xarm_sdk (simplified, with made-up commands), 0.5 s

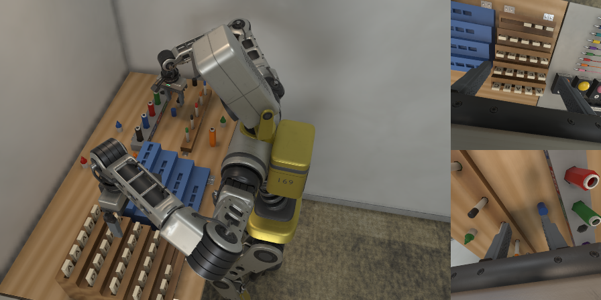R 439 -335 129, -1 -11 -99, 98 -18 1, 50. L 290 342 361, 0 0 -100, 0 100 0, 110. Base. Camera -73 776 1159, 17 -65 -74, -97 -26 0
right.set_servo_cartesian([439.2, -335.3, 128.8, 179.7, 6.1, 79.6])
right.set_gripper_position(387)
left.set_servo_cartesian([290.1, 342.1, 360.8, -180.0, 0.0, -179.9])
left.set_gripper_position(850)
base.move(0.0, 0.0, 0.0)

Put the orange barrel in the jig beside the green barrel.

right.set_servo_cartesian([309.9, -271.2, 125.5, 180.1, 12.6, 31.6])
left.set_servo_cartesian([290.2, 342.0, 360.9, -180.0, 0.0, -180.0])
base.move(-0.1, 0.0, 0.0)
